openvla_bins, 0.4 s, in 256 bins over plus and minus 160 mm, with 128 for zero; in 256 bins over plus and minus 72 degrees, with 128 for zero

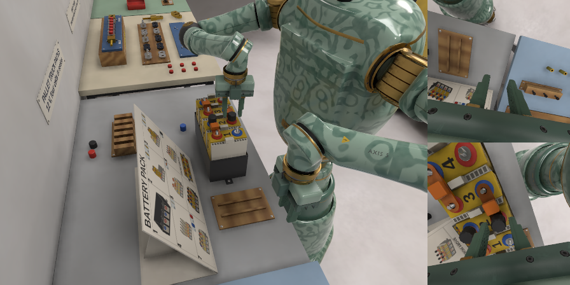R 59 -95 947, -1 73 68, 100 -2 4, 36. L 164 147 664, -1 74 68, 24 66 -71, 32. Base. Camera 772, 1 -74 -68

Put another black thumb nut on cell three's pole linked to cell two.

127 120 124 128 127 127 84 128 128 128 128 128 128 74 128 128 128
